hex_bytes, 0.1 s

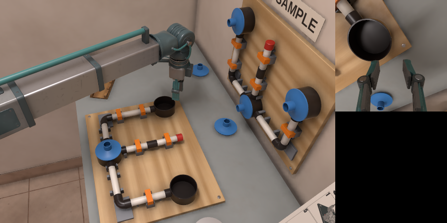R 45 726 798, 0 100 -1, 28 0 96, 42. Base. Camera 1662, 1 72 69, 100 -1 0

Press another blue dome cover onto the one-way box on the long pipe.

79E9628077F67D57308EC800800800
